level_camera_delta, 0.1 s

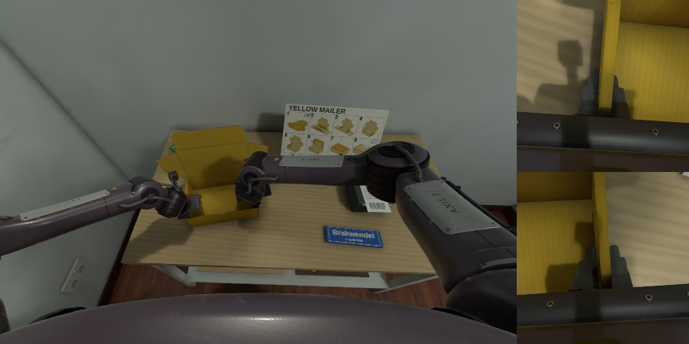R -14 683 391, 4 89 45, 98 -13 18, 15. L -246 698 349, -7 91 41, 98 -1 17, 9. Base. Head 0 54. Camera 719, 0 81 58, 100 0 0

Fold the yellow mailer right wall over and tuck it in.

R498503501500501497490 L499512499502500500499 B500500500 E500500
